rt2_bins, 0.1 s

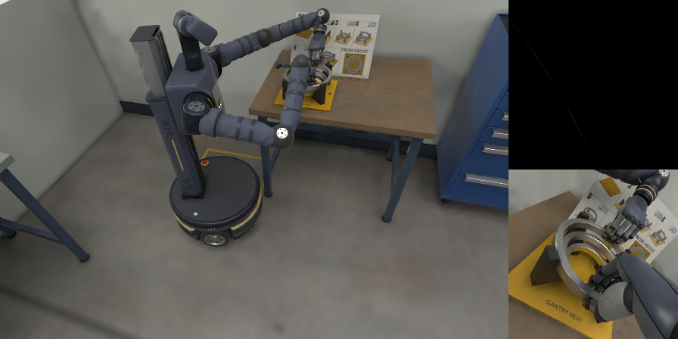R 501 98 829, 3 13 -99, 29 95 14, 9, tips 16 35 124, 21 59 126, 4 60 126, -12 64 121, -28 55 109. L 565 303 830, -3 -13 -99, 30 94 -13, 9, tips 15 -34 124, 22 -57 126, 4 -59 126, -12 -63 120, -27 -53 109. Base. Camera 370 -1183 1624, -7 69 -72, 100 2 -8

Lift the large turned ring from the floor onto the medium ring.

0 128 128 133 128 128 128 228 128 127 128 128 130 128 128 130 128 128 131 128 128 130 128 128 128 133 127 129 127 229 127 129 128 128 126 128 128 126 128 128 126 128 128 126 128 128 128 128
